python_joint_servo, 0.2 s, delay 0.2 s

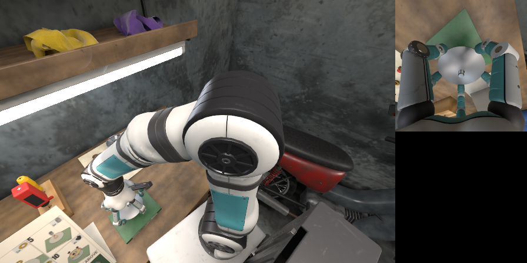R joints -36 -1 135 0 46 -66, 343 211 97, 0 0 -100, -22 98 0, 94, tips 0 -54 146, 52 -17 146, 33 45 146, -32 45 146, -52 -17 146. Torso joints 632. Base. Camera 5 138 730, 56 -43 -71, -61 -79 0
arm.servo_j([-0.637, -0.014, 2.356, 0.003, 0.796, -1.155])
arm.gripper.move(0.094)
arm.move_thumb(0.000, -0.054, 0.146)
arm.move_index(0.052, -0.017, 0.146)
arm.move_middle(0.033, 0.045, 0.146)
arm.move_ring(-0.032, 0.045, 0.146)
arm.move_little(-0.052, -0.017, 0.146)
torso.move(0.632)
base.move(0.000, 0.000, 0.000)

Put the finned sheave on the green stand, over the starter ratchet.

arm.servo_j([-0.637, 0.076, 2.387, 0.003, 0.673, -1.155])
arm.gripper.move(0.079)
arm.move_thumb(0.000, -0.033, 0.142)
arm.move_index(0.024, -0.008, 0.139)
arm.move_middle(0.014, 0.021, 0.139)
arm.move_ring(-0.015, 0.018, 0.138)
arm.move_little(-0.023, -0.005, 0.139)
